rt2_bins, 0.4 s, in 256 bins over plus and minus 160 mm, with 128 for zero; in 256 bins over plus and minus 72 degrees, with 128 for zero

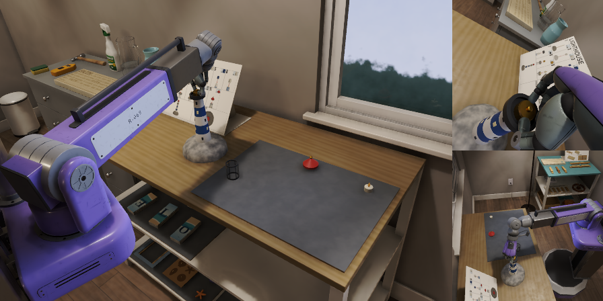R 600 356 1048, 0 0 -100, 15 99 0, 11, tips 17 26 105, 18 67 106, 6 36 87, -8 32 78, -18 32 70. Camera 23 -703 1565, 45 71 -54, 81 -58 -9

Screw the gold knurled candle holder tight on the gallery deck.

0 127 127 128 128 128 72 255 129 137 125 129 121 124 128 126 125 128 127 125 128 128 126
